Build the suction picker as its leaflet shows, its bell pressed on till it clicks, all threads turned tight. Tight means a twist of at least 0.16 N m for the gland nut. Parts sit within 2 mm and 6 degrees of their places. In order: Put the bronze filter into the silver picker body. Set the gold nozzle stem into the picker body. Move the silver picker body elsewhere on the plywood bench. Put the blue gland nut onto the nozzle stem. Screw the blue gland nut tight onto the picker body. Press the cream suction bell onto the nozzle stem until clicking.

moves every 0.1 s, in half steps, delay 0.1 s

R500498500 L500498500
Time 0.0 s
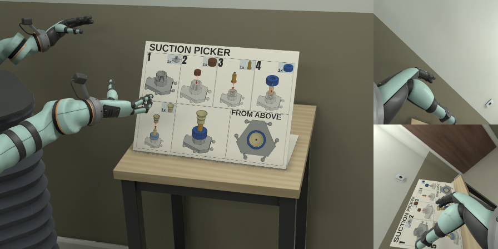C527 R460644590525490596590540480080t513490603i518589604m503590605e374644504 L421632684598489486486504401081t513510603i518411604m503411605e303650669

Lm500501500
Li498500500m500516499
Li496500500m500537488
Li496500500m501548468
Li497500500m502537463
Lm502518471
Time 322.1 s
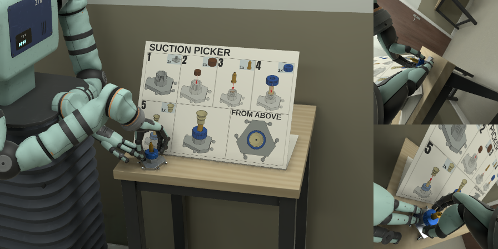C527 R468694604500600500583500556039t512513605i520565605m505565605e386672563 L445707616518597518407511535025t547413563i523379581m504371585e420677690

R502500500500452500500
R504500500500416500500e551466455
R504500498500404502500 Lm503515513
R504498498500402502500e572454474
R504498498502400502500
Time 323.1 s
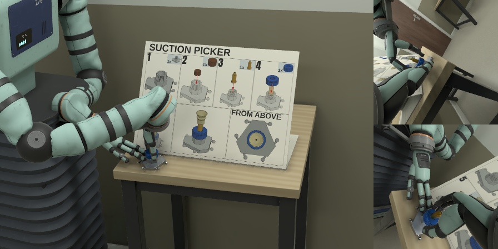C527 R468694604501600501482499598039t513513605i520565605m505565605e409657554 L445707616519597518407511535025t547413563i523379581m504371586e420677690

R502500498 Lm504514513
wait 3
Rt500503500i500499500m500499500
Rt501508499i500496499m500496499
Rt500505500i500495500m500495500
Rt500505500i500491500m500491500
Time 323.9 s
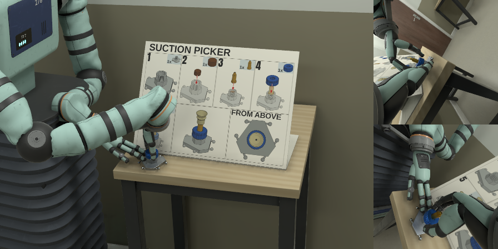C527 R468694603500600500482500598033t513517604i520563605m505563605e409656554 L445707616518597518407511535026t547413563i523379581m504371586e420677690

Rt500503500i500501500m500501500 Lm504515513
Rt500499500i500499500m500499500
Rt500508498i500496499m500496498
Rt501517496i499490498m500490497
Rt502524493i499487497m500487496
Rt502522493
R502500500500510500500t502523493i498487497m499487496
R502500500500528500500e476518501
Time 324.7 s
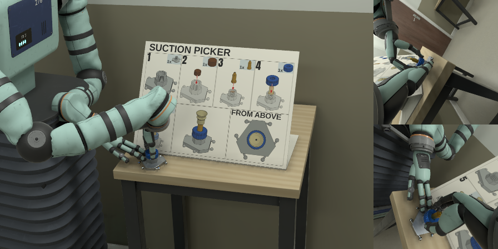C527 R468694603500600500482500598026t513521604i521560605m506560605e409657554 L445707616518597518407511535025t547413563i523379581m504371586e420677690

R502498500500542500500
R504500500500548500500t502523492
R504500498500548500500
R502500498502548500500
R502500500502538500500
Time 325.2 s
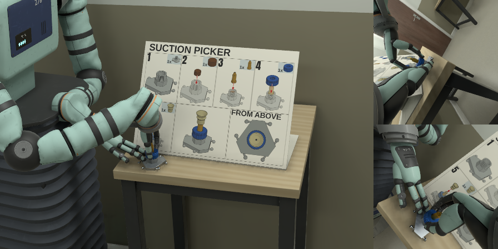C527 R468694604500600500519500598026t513521604i520559605m505560605e401662553 L445707616518597518407511535026t547413563i523379581m504371586e420677690

R504498500500518500500
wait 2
Lm503514513
hold
Li504530520
hold
Lm503515513
Rt501513497i499493499m500493498
Rt500501500i500499500m500499500
Rt500499500i500501500m500501500
R502500500t500499500i500502500m500502500 Li504529520
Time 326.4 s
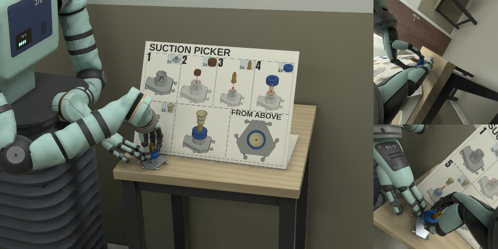C527 R468694604500600500536500593028t513519605i520560606m505560606e397664553 L445707616518597518407511535026t547413563i522379581m504371585e420677690

Rt500499500i500502500m500502500
Rt500498500i500502500m500503500
Rt500494500i500504500m500505500
Rm500503500
Rt500496500
Rt500499500m501499500
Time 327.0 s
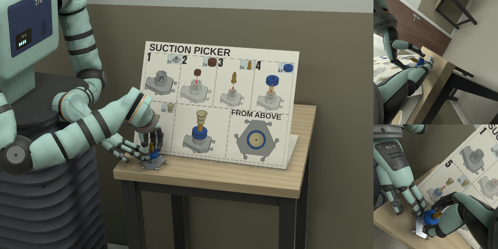C527 R468694604500600500536500593039t513514605i520565606m505566606e397664553 L445707616518597518407511535025t547413563i522379581m504371586e420677690

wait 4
Rt500503500i500498500m500498500
Rt500507499i499495499m500496499
Rt500505500i500494500m500495500 L500530508
Rt499508500i500494500m500495500 Li505528520
R502498498500502500500t499503500i500495500m499500500
Rt500503499i499497499m500498499
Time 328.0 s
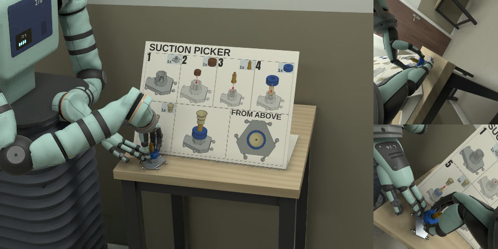C527 R468694604500600500536500593030t513518605i520561606m506561606e397664553 L445707616518597518407511535025t547413563i523379581m504371586e420677690

R502500500t501513496i499492498m500492497
Rt502523492i498487496m500487495 Lm503514513
R502500498500506500500t503526491i498485496m499486495e494508508
R502498500500522500500t502526491i498485496
R502498500500534500500
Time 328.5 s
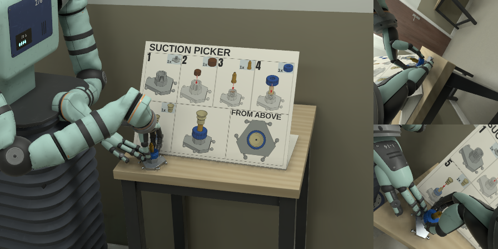C527 R468694604501600500541500591026t513521604i520559605m505559605e396665554 L445707616518597518407511535026t547413563i523379581m504371585e420677690

R502498498500538500500t503526491m500487496 Li504529520
R502498498500538500500
R504500500500538500500
R504500500500532500500 Lm503515514
hold
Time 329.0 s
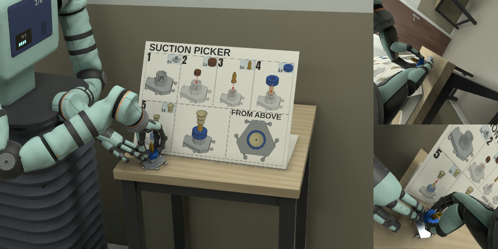C527 R468694604501600500570500571025t511520604i520558605m505559605e390669557 L445707616518597518407510535026t547413563i523379581m504371585e420677690

Rt506527490
hold
Lm503514513
hold
hold
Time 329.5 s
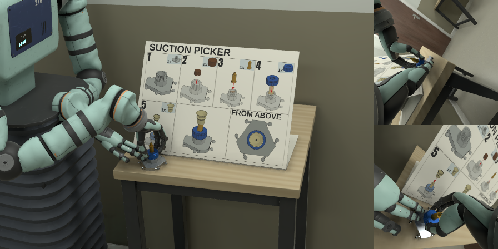C527 R468694604501600500573499568025t511520604i520558605m505559605e389670558 L445707616518597518407511535026t547413563i523379581m504371585e420677690

Rt503516496i499492498m500493498
Rt500501500i500499500m500499500
Rt500499500i500501500m500501500
Rt500499500i500502500m500502500
R502500498t500499500i499502500m500502500
Rt500498500i500503500m500503500
Rt501494500i499506500m500505500 Lm503514512
Rt501495500i499506500m500504500
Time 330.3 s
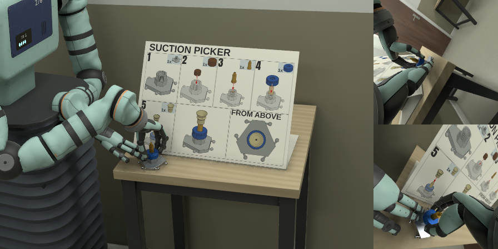C527 R468694603501600500573500569031t511517604i521562605m505562605e389670558 L445707616518597518407511535026t547413563i523379581m504371585e420677690

Rt501497500i499503500m500502500
Ri500499500 Li504528520m503514513
Rt501500500i500499500
Ri500499500
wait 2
R502500500500458502500e525484483
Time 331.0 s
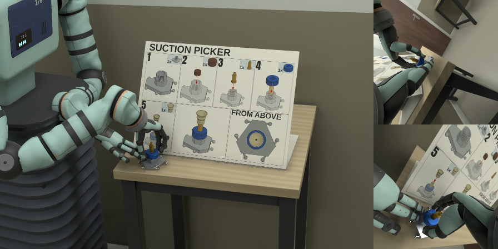C527 R468694603501600500573500569039t512513604i520565605m505565605e389670558 L445707616518597518407511535026t547413563i523379581m504371585e420677690

R502500500500416502500
R504498498500402500500e568456472
R504498498502406500500
R504498500502442502500
R502496500500480502500 Lm503515513
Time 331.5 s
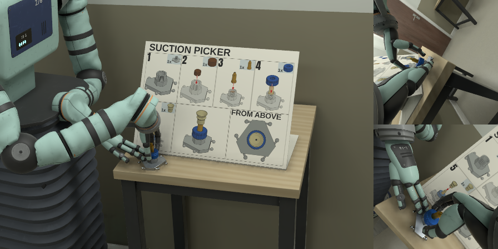C527 R468694604501600500513500599039t513513604i520565605m505565605e402661553 L445707616518597518407511535026t547413563i522379581m504371585e420677690

hold
Li504529520
Rt500502500i500498500m500498500
Rt500505500i500497500
Rt500502500i500498500
Rt500506499i500497499m500497499
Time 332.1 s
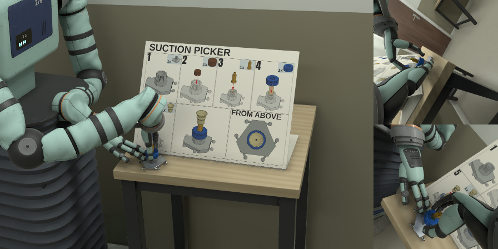C527 R468694603500600500505500600037t513514604i520564606m505564605e404660553 L445707616518597518407511535025t547413563i522379581m504371586e420677690

Rt500502500i500497500m500497500
Rt500507500i500495500m500492500 Lm503514513
Rt500503500m500501500
Rt500499500i500499500m501500500
Rt501510498i499495499m500496498
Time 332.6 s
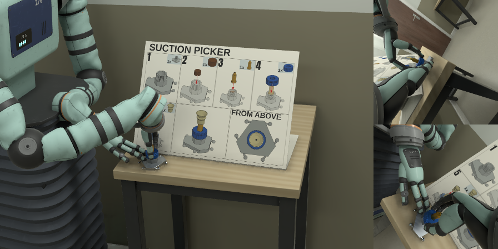C527 R468693604500600500505500600029t513519605i520560606m505561605e404660553 L445707616518597518407511535026t547413563i522379581m504371586e420677690

Rt502520494i499491497m500489496
R502500498500502500500i499490497m499490497 Li505528520
R502500500500516500500i499489497m500490497
R502500500500532500500t501518495
R502500500502538500500t502520494m500489497
R504500498500538500500t503523492i498489497m499488496e470520506
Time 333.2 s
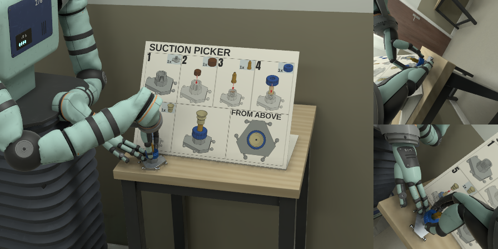C527 R468694604500600500517500599026t512521604i520559605m506560605e402661552 L445707616518597518407511535026t547413563i523379581m504371585e420677690

R504500498500538500500t505526491i498488497m499487496
R504500500500536500500t506527490i498487496m499486495
R504500498500522500500 Li504529520
R504500498500508500500 Lm503515514
hold
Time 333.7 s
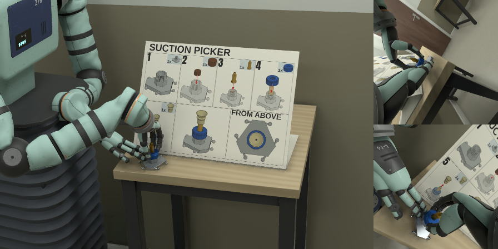C527 R468694604500600500546500589026t510521604i521558605m506560605e395665554 L445707616518597518407510535026t547413563i523379580m504371585e420677690

hold
hold
Rt508527490i497487497
R502500500 Lm503515513
hold
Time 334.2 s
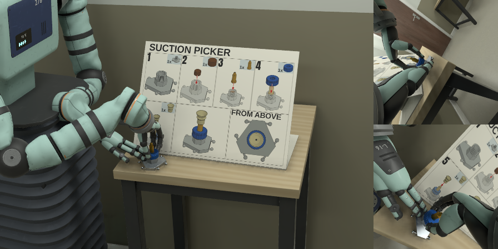C527 R468694603501600500547500588026t510521604i521558605m506560605e395666554 L445707616518597518407510535026t547413563i522379581m504371585e420677690

hold
hold
hold
Rt509527490m498486495 Li505528520
Lm502515514
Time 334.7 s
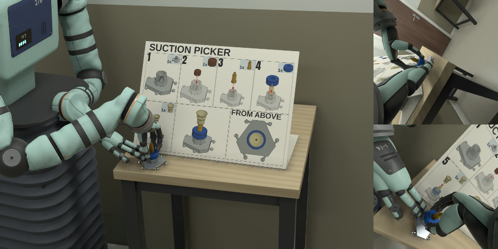C527 R468694603501600500547500588026t511521604i520558605m506560605e395666554 L445707616518597518407511535026t547413563i522379581m504371585e420677690

hold
Rt506520494i499490498m500490497
Rt501506499i500497500m501497500 Lm502516514
Rt499500500i500501500m501501500
Rt499499500i499501500m500502500
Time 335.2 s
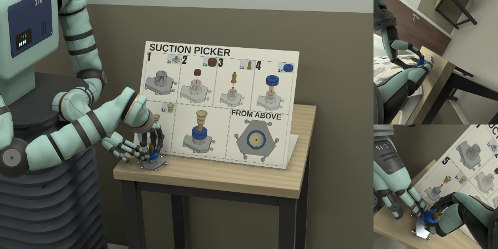C527 R468694603501600500547500588026t512520604i521559606m505560605e395665554 L445707616518597518407510535026t547413563i522379581m504371585e420677690

R502500500t500499500i499502500m500502500
Rt500498500i500503500m500503500 Li505529520
Rt501494500i500506500m500505500
hold
Rt501496500i500502500m500502500
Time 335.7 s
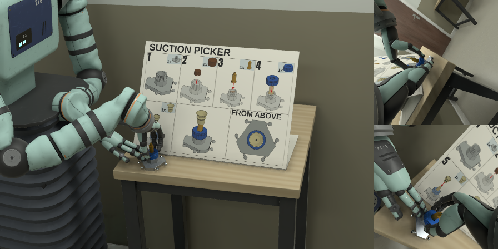C527 R468694604501600500547500588034t511516604i520563606m506564605e395666554 L445707616518597518407511535026t547413563i522379581m504371585e420677690

Rt501499500m500499500
Rm500499500
hold
hold
hold
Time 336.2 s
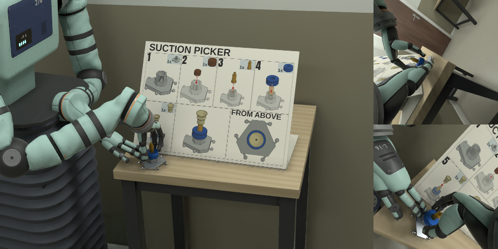C527 R468694604500600500547500588039t512513604i520565606m505565605e395666554 L445707616518597518407511535026t547413563i522379581m504371586e420677690

hold
hold
Ri500499500 Li505528520
Rt500506499i500497499m500497499
Rt500503500i500497500m500497500
Rt500508500i500492500m500492500
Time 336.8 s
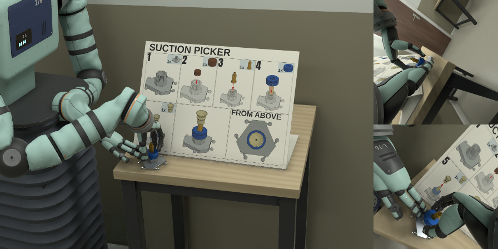C527 R468694604501600500547500588036t513515604i520563605m505564605e395666554 L445707616518597518407511535026t547413563i522379581m503371586e420677690

Ri500495500
Rt501509499i499496499m500497499
Rt502518495i499492498m500493497
Rt503526490i498488496m499489495
R502500498500504500500t502525491
R502498500500518500500t503526491i498485496m499486496 Li505529520
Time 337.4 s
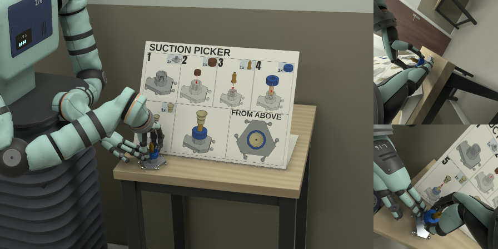C527 R468694604501600500547500588026t513521604i520560605m505560605e395666554 L445707616518597518407511535026t547413563i522379581m503371586e420677690

R504496500500532500500
R504498500500538500500m500487496
R504498500500538500500t506526490
R504498498500538502500 Lm503516513
R506498498500536502500
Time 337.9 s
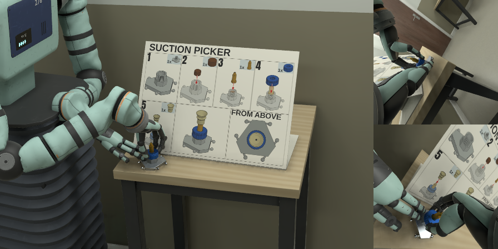C527 R468694604501600501569499572025t510521604i521558605m505559605e390669557 L445707616518597518407511535026t547413563i522379581m504371586e420677690

R506498498498522500500
Rt508528490 Lm503516514
Lm502517514
R504498496500502500500 Lm502517515
Rt510528490
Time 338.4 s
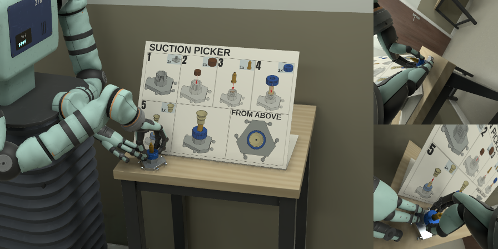C527 R468694604501600500580499560025t509520604i521557605m505559605e387671559 L445707616518597518407510535026t547413563i522379581m504371585e420677690

hold
Lm502516515
hold
R502500500500500500500
Lm502516514
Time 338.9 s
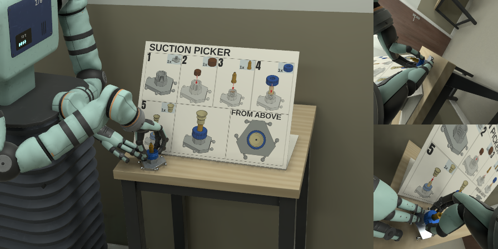C527 R468694604501600500580499560025t510520604i521557605m505559605e387671559 L445707616518597518407510535026t547413563i522379581m504371585e420677690

Rt510528489 Li505530520m502515514
hold
R502500500500500500500
Lm502515513
hold
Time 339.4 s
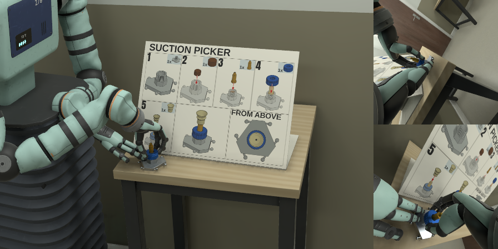C527 R468694604501600501580499560025t510520604i521558605m505559605e387671559 L445707616518597518407511535026t547413563i522379581m504371586e420677690

hold
Rt509525491i497488497m500489496 Lm502516513
Rt504512498i498495499m500495499
Rt500499500i501500500m500501500 Li506529520
Ri500501500 Lm502516514
Rt500499500i500502500m500502500 Lm502517514
Rt501499500i500503500m500502500
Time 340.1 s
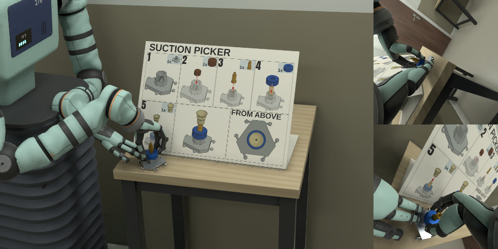C527 R468694604501600501580499560029t510518604i521559605m505560605e387671559 L445707616518597518407511535025t547413563i522380581m504372586e420677690

Rt501497500i500504500m500504500
Rt502494500i500506500m500505500 Lm502516514
Rt502495500i499504500m500503500
Rt501498500i499502500
Rt501500500m501500500
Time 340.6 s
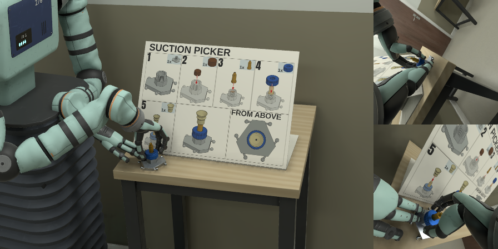C527 R468694604501600501580499560039t512513604i521565605m505565605e387671559 L445707616518597518407511535025t547413563i522379581m504372586e420677690

hold
Lm501516514
hold
hold
Lm502516514
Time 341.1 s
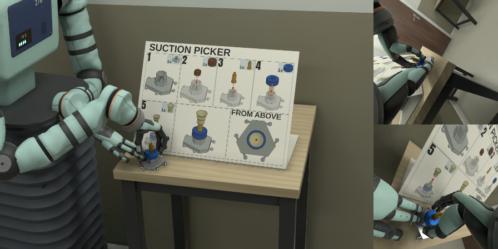C527 R468694604501600501580499560039t512513604i520565605m506565605e387671559 L445707616518597518407511535025t547413563i522379581m503372586e420677690

R504498500500494502500
R504498500498466502500
R504498498498438502500
R504498498500426502500e548466469 Li506529520m502515514
R504498498502424500500
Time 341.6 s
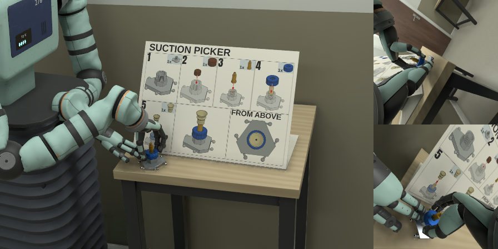C527 R468694604500600499563500578039t513513604i520565605m506565605e392667554 L445707616518597518407511535025t547413563i522379581m503372586e420677690

R504498498502424500500
R504498498502430502500
R504498500502458502500 Lm502515513
Lm502514513
R502498500500498500500
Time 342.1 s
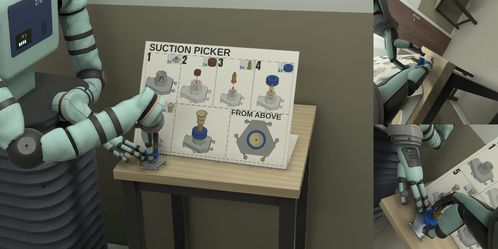C527 R468694604500600500506500600039t513513604i520565605m506565605e405658551 L445707616518597518407511535025t547413563i522379581m503371586e420677690

hold
Lm503514512
Rt500506500i500497500m500497500
Rt500502500i500498500m500498500 Lm503513512
Rt501508499i499496499m500496499 Lm503514513
Rt500502500i500498500m500498500
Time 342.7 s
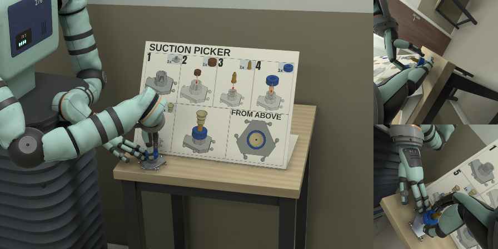C527 R468694604500600500505500600035t513516604i520563605m506563605e405658551 L445707616518597518407511535025t547413563i522379581m504371586e420677690

Rt500507500i500493500m500493500
Rt500501500i500499500m500500501 Lm503514512
Rt501512497i499496499m499496498
Rt502523493i499491498m499491496
Rt503528490i499488497m499488495
R502500500500504500500
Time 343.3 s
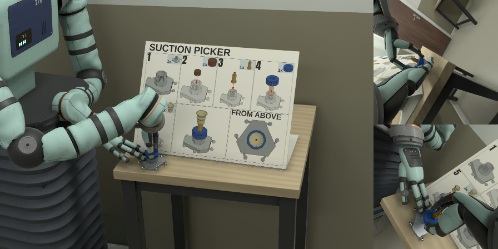C527 R468694603500600500505500600026t513520604i520560605m505560604e405658551 L445707616518597518407511535025t547413563i522379581m504372586e420677690

R502500500500518500500t502527490i498485496m500486496
R500500502500532500500e474520502
R502500502500538500500
R504500500500538500500t506527490i498487496 Lm503513512
R504500498500538500500
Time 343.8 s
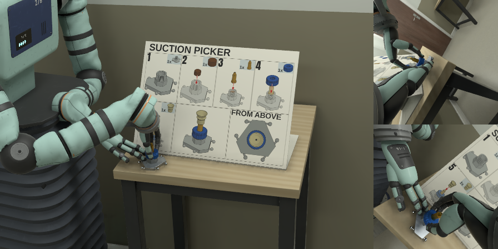C527 R468694604500600500529500596025t508521604i521558605m505559605e400662551 L445707616518597518407511535025t547413563i522379581m504372586e420677690

R504500500500536500500
R504498500500522500500t511527490 Li506529520
hold
hold
Rt513528489m499486494
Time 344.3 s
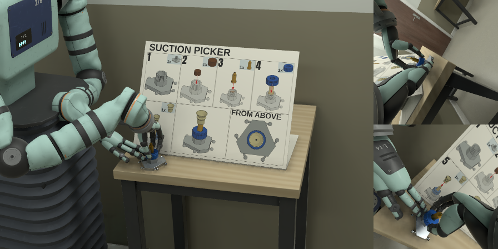C527 R468694603500600500547500588024t507521604i522558605m505559605e395664551 L445707616518597518407511535026t547413563i522379581m504371585e420677690

hold
hold
Rt513528489i496486496m500488495
hold
hold
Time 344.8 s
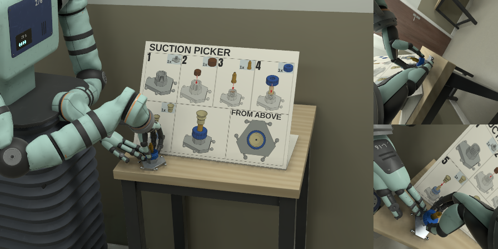C527 R468694603500600500547500588025t509521604i520559605m505558605e395664551 L445707616518597518407511535026t547413563i522379581m504371585e420677690

R502500500
hold
Lm502514513
hold
Rt510524492i499488497m500491497
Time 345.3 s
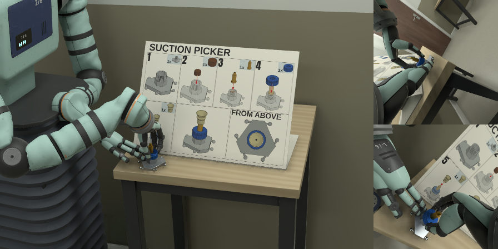C527 R468694603501600500547500588025t511521604i519559605m505558604e395664551 L445707616518597518407511535026t547413563i522379581m504371585e420677690

Rt504509498i499496499m500496499
Rt500499500i500501500m500501500
Rm500501500
Rt500499500i500502500m500502500
Rt501499500i500502500m500502500
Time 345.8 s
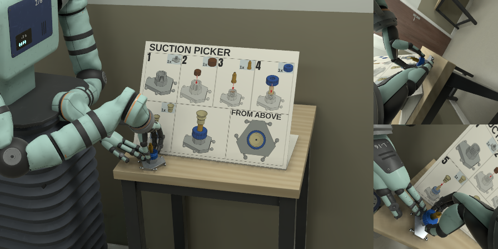C527 R468694603500600500547500588029t510518604i520560605m505559605e395664551 L445707616518597518407511535026t547413563i522379581m504371585e420677690

Rt501495500i500505500m500505500
R502498500t502494500i500505500m500506500
Rt502495500i500503500m500504500 Lm501514513
Rt502498500
Rt501500500
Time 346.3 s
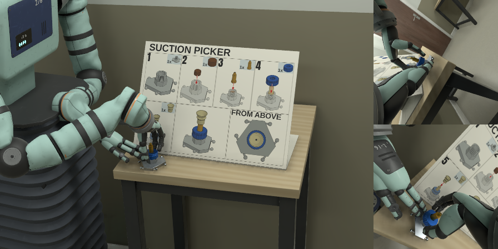C527 R468694603500600500548500588040t512512604i520565605m505565605e395664551 L445707616518597518407511535026t547413563i522379581m504371585e420677690

hold
Rt500501500
hold
hold
R502500498t500501500
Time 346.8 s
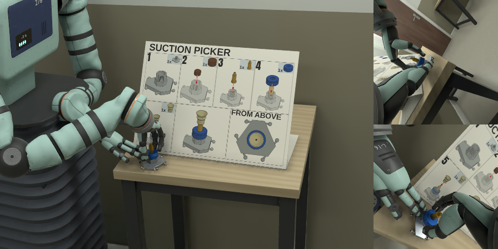C527 R468694603501600500548500588039t513513604i520565605m505565605e395664551 L445707616518597518407511535026t547413563i522379581m504371586e420677690

Rt500507500i500497500m500497500
Rt500502500i500498500m500498500
Rt500506500i500493500m500493500
Rt500509500i500489500m500490500
Rt501509499i500496500m500497500 Lm502515513
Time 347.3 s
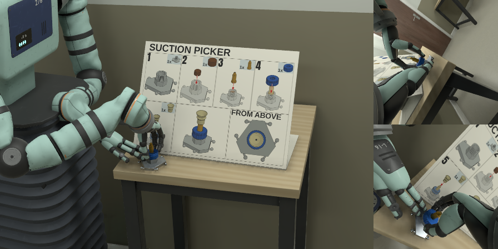C527 R468694603501600500548500588031t513518604i520561605m505561605e395664551 L445707616518597518407511535026t547413563i522379581m503371586e420677690

Rt502519495i499493498m500493497
Rt503528489i498489496m500489495
Rt503524492i499489497m500490496
R502500500500504500500t503521493i499488497m500489496 Lm502514513
R502500500500518500500t503524492i499486497m499487496
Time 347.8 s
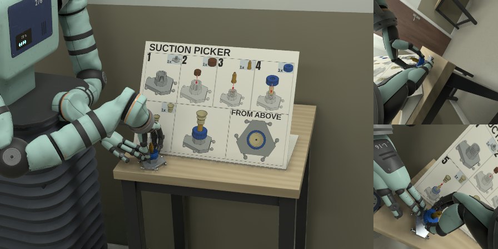C527 R468694603501600500548500588026t512521604i520560605m505560605e395664551 L445707616518597518407511535025t547413563i522379581m503371586e420677690

R502500500500530500500t504527490i498485496m499486495
R502500500500536502500t505528489m499485495
R502500500500538502500m500486495
R502500500500540500500t508528489
R502498500500538500500t510528489i497486496e476520527
